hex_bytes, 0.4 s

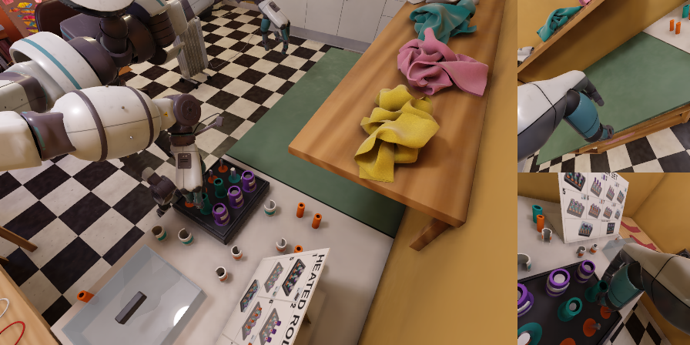R -191 608 398, 1 100 -1, 1 -1 -100, 15, tips 22 33 153, 24 81 155, 9 56 78. L 53 482 1037, 0 100 1, -87 0 50, 34, tips 21 -21 153, 21 -95 155, 9 -54 93. Base. Camera 722, -3 78 62, 100 3 0

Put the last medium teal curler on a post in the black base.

9AF8F46A67E171A576C907FF7B78007F28618018007FD867800800800800800800B7F800800800800800800800800800800800800
